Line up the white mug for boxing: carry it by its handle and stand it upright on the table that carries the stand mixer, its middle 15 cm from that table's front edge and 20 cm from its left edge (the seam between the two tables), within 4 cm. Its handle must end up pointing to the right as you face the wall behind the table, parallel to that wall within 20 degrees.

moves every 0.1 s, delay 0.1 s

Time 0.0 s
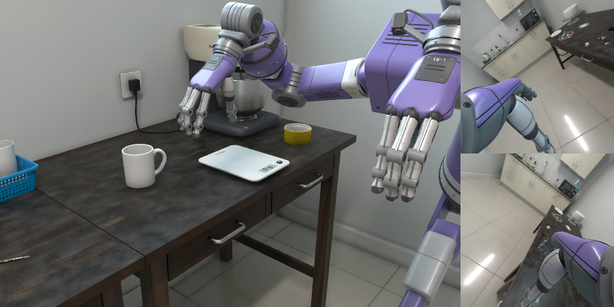C522 R488568457500600500434500425096t515488623i521606624m504606625r487607622e536564524 L548554369500600500566500575096t515512623i521394624m504394625r487393622e623515340

hold
R499501502499503500500t500506501i500494501m500494500r500494500
R497502505498507501500t500511501i500489501m500488500r500488500
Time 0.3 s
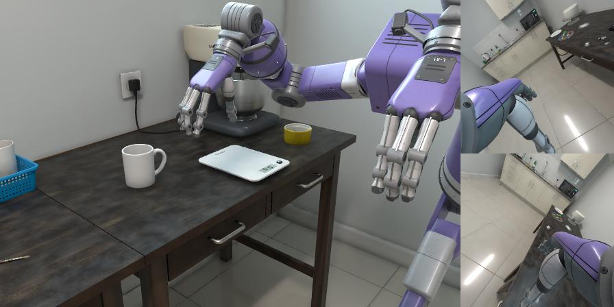C522 R488568457500600500434500425096t515488623i521606624m504606625r487607622e536564524 L548554369500600500566500575096t515512623i521394624m504394625r487393622e623515340

R495503509496511502500t500511501i500488501m500488500r500488500
R494503511495515502500t500512500i500488500m500488500r500488500
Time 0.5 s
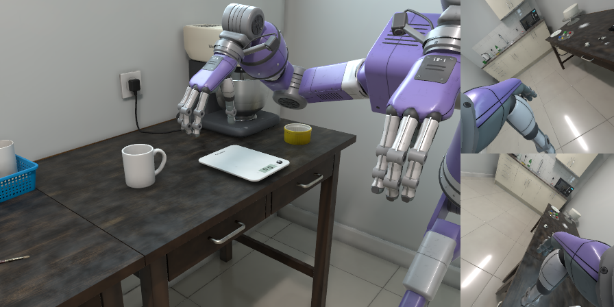C522 R487568458499600498429498429086t515496624i521597626m504598625r488598622e537565525 L548554369500600500566500575096t515512623i521394624m504394625r487393622e623515340

R494504512495518502500t500512500i500489500m500488500r500488500
R494504512495518503500t500512500i500489500m500488500r500488500
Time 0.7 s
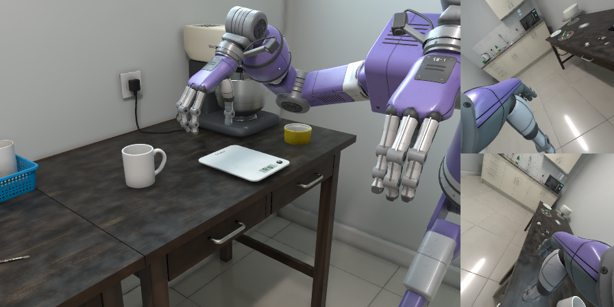C522 R485569461497600494419493441069t515504624i521588626m504589625r488589622e540569526 L548554369500600500566500575096t515512623i521394624m504394625r487393622e623515340

R495504511494518503500t500513500i500489500m500488500r500488500
R495504511494518502500t500511500i500488500m500488500r500488500
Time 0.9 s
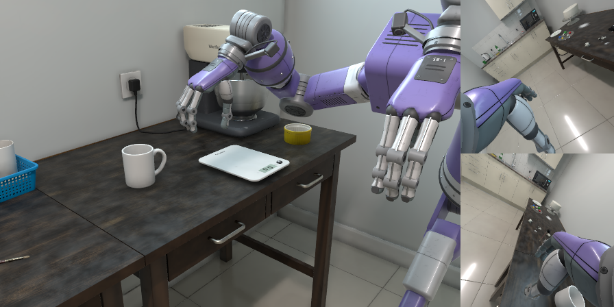C522 R484570463494599491414490450059t515510624i521583626m504584625r488584622e542571526 L548554369500600500566500575096t515512623i521394624m504394625r487393622e623515340

R495504511495518502500t500510500i500488500m500488500r500488500
R495504510495518503500t500509500i500487500m500488500r500488500
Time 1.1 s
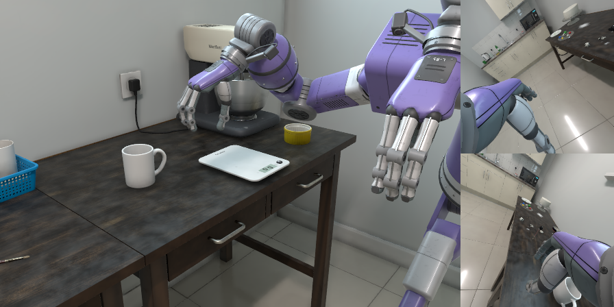C522 R483571465491599487408487462044t515517624i521576626m504576625r488576622e544574526 L548554369500600500566500575096t515512623i521394624m504394625r487393622e623515340

R495504510495518503500t500509500i500494500m500495500r500495500
R495504510495518502500t500508500i500494500m500495500r500495500
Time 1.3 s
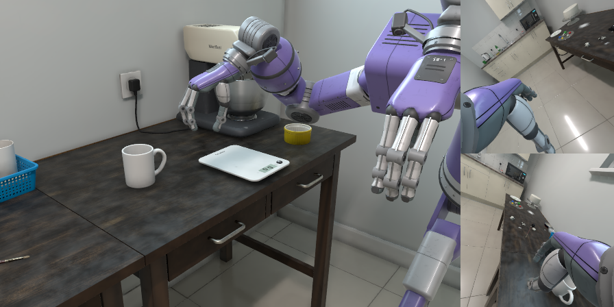C522 R482572467487598485404484475032t515522624i521568626m504569625r488569622e546576526 L548554369500600500566500575096t515512623i521394624m504394625r487393622e623515340

R495503509495517502500t500504499i500495499m500497499r500497500
R495503509494518503500t502518495i500487497m500492498
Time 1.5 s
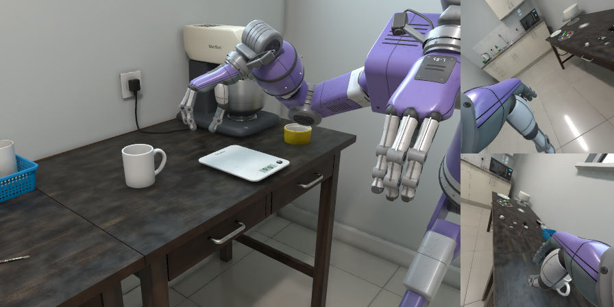C522 R480572469484597484402482489025t515527624i521566626m504568625r488567622e548577526 L548554369500600500566500575096t515512623i521394624m504394625r487393622e623515340

R496503509494518503500t500502500i500498500m500499500
R496504509495518502500t501513496i500494498m500497499
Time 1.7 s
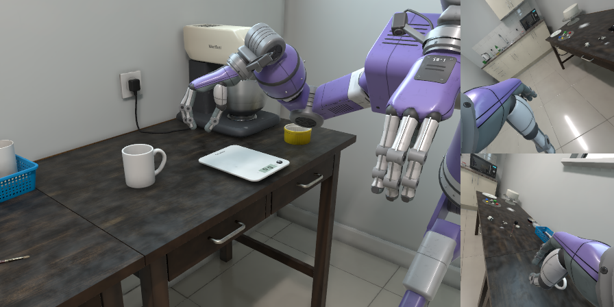C522 R479573471479596482402479502012t516534622i521559624m504563624r488566622e549579526 L548554369500600500566500575096t515512623i521394624m504394625r487393622e623515340

R496504509495518502500t499493502i500507501m500502501
R496504508495517503500i500505501e502501500
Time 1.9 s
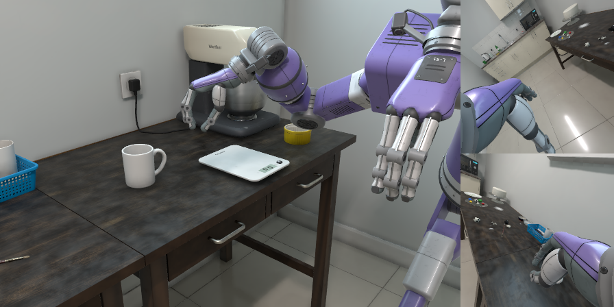C522 R478574473475595481404478516009t516537622i521559624m504563624r488565622e549580526 L548554369500600500566500575096t515512623i521394624m504394625r487393622e623515340

R496503509495518503500e501500501
R496503508495518502500
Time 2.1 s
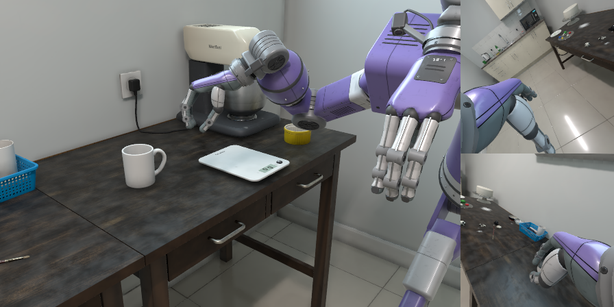C522 R477574475471594481407477529018t515531624i521564625m504564625r488565622e550581526 L548554369500600500566500575096t515512623i521394624m504394625r487393622e623515340

R495503508494518502500
R495504508494518502500
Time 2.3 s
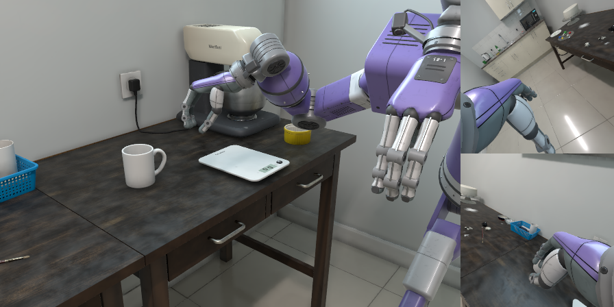C522 R476575477466592481414477545020t515529624i521565625m504565625r488565622e549581525 L548554369500600500566500575096t515512623i521394624m504394625r487393622e623515340

R496504509495518503500
R496503508495517503500
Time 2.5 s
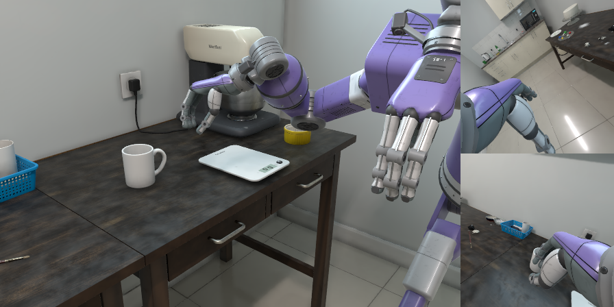C522 R475576479463591482419478555020t515529624i521565625m504565625r488565622e549581525 L548554369500600500566500575096t515512623i521394624m504394625r487393622e623515340

R496503508495517502500
R495504508495518502500
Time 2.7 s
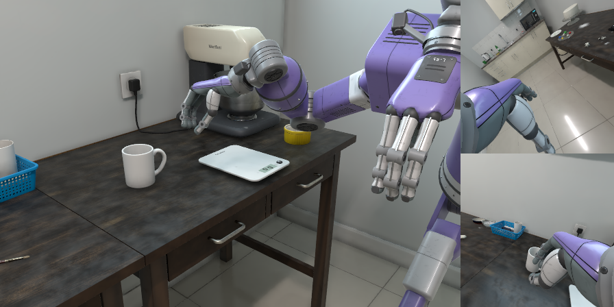C522 R474576480458589483427478565020t515529624i521565625m504565625r488565622e548581524 L548554369500600500566500575096t515512623i521394624m504394625r487393622e623515340

R495504509495519502500e492496498
R495504509494518502500
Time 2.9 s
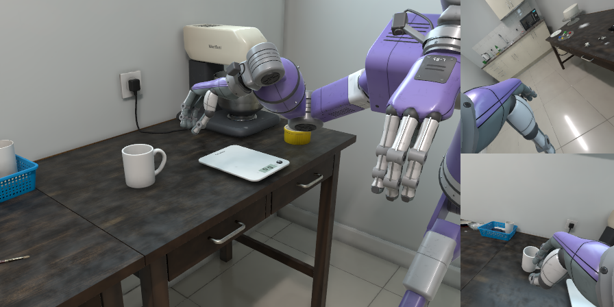C522 R473577482455588486437480575020t515529624i521565625m504565625r488565622e546581523 L548554369500600500566500575096t515512623i521394624m504394625r487393622e623515340

R495504509494518502500
R495504509495518502500e491487502
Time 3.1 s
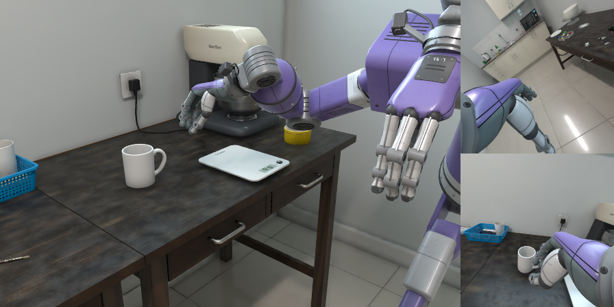C522 R471578485451586489451483585020t515529624i521565625m504565625r488565622e544580522 L548554369500600500566500575096t515512623i521394624m504394625r487393622e623515340

R494504510495518503500e491467512
R494504510495518502500e490454516
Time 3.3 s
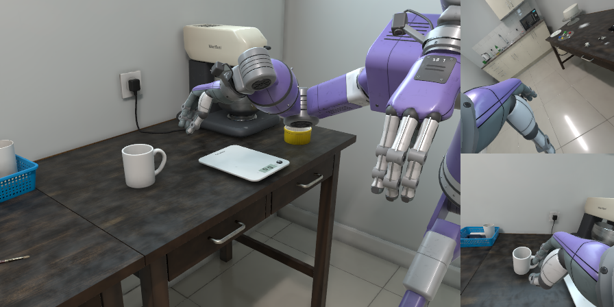C522 R470579486449585491460485590020t515529624i521565625m504565625r488565622e543578522 L548554369500600500566500575096t515512623i521394624m504394625r487393622e623515340

R494504510494518502500e490455512
R494504510494518502500e489460505
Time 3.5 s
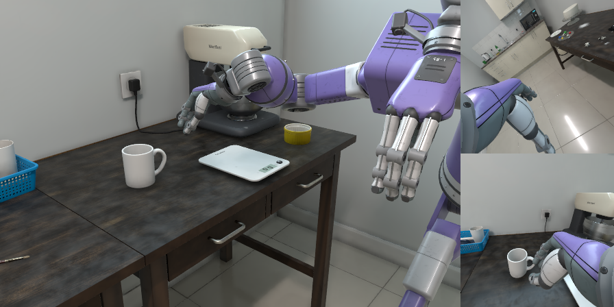C522 R469580489446584496475489596020t515529624i521565625m504565625r488565622e540564527 L548554369500600500566500575096t515512623i521394624m504394625r487393622e623515340

R493505510494518503500e490469501
R492506512495518503500e491475499
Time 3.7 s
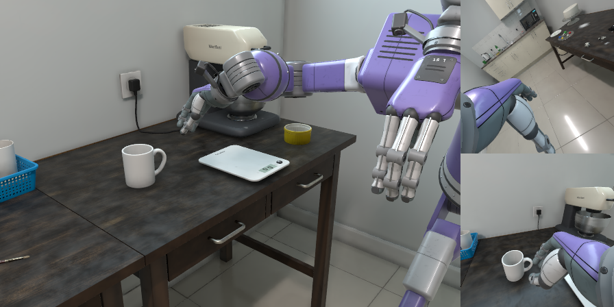C522 R468580491445583499485492599020t515529624i521565625m504565625r488565622e539560527 L548554369500600500566500575096t515512623i521394624m504394625r487393622e623515340

R491507514495518502500e491483496
R491507515494518502500e492489495
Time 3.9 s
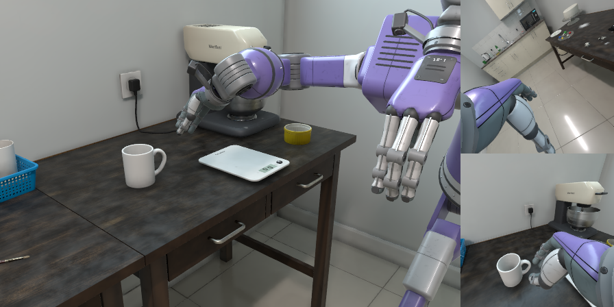C522 R465582495443582504502496600020t515529624i521565625m504565625r488565622e536553527 L548554369500600500566500575096t515512623i521394624m504394625r487393622e623515340

R490507516494518503500e493493495
R490508517495518503500
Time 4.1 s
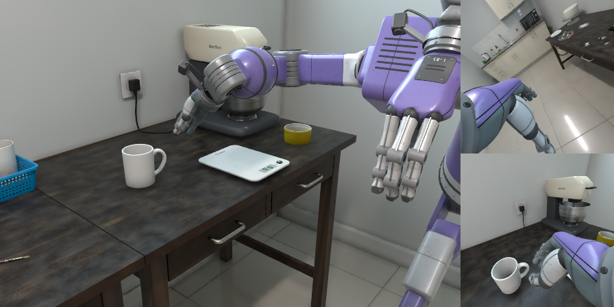C522 R464583497442581507512500599020t515529624i521565625m504565625r488565622e535552526 L548554369500600500566500575096t515512623i521394624m504394625r487393622e623515340

R489509518495518502500
R488508518495518502500
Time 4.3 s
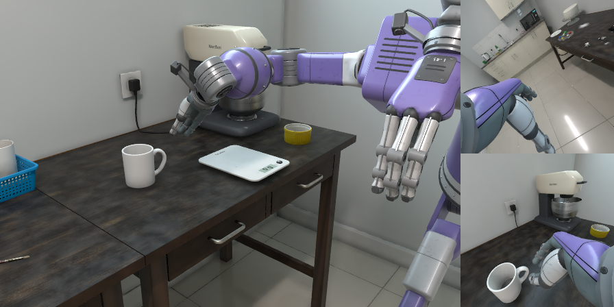C522 R461586502442580513528505596020t515529624i521565625m504565625r488565622e533551524 L548554369500600500566500575096t515512623i521394624m504394625r487393622e623515340

R488509518494517502500
R489509518494517503500
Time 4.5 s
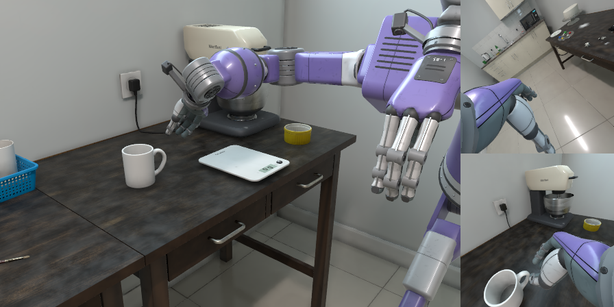C522 R459587505442580516537508593020t515529624i521565625m504565625r488565622e532551523 L548554369500600500566500575096t515512623i521394624m504394625r487393622e623515340

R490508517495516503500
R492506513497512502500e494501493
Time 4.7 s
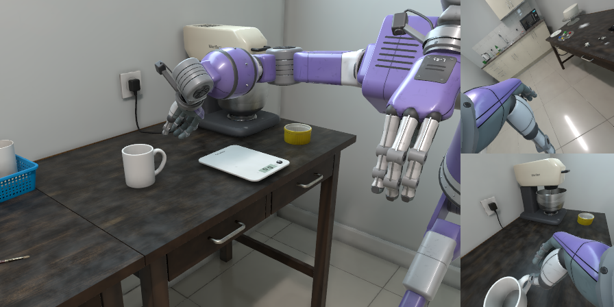C522 R457589509443580520548513587020t515529624i521565625m504565625r488565622e530550522 L548554369500600500566500575096t515512623i521394624m504394625r487393622e623515340

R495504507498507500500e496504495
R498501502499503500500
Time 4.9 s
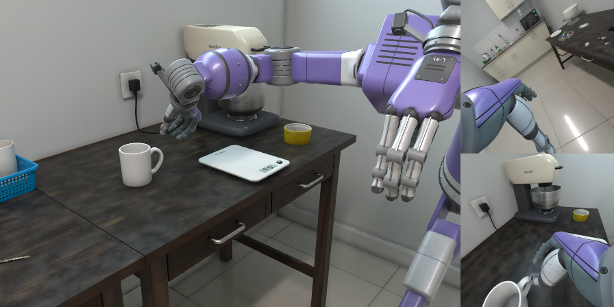C522 R455590512444580523555515582020t515529624i521565625m504565625r488565622e529550521 L548554369500600500566500575096t515512623i521394624m504394625r487393622e623515340

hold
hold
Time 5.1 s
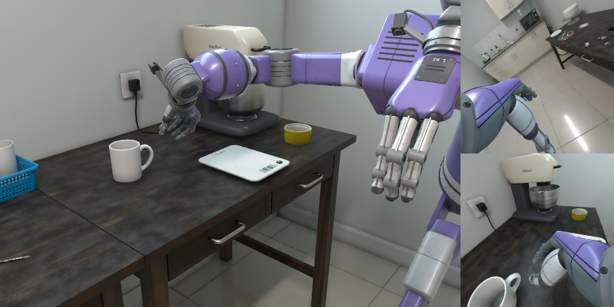C522 R455590512444580523556516581020t515529624i521565625m504565625r488565622e528551520 L548554369500600500566500575096t515512623i521394624m504394625r487393622e623515340

R499501501
R496507503e499503498
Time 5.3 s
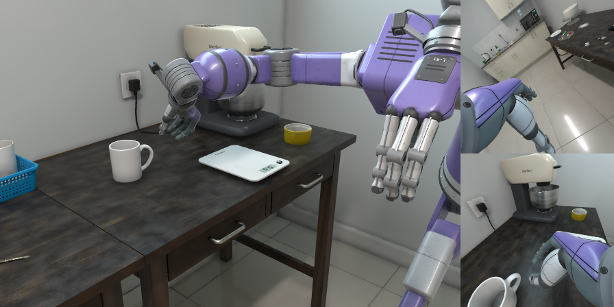C522 R455590512444580523556516581020t515529624i521565625m504565625r488565622e528551520 L548554369500600500566500575096t515512623i521394624m504394625r487393622e623515340

R492514505500501500500e498506496
R487521507500502501500e494507492
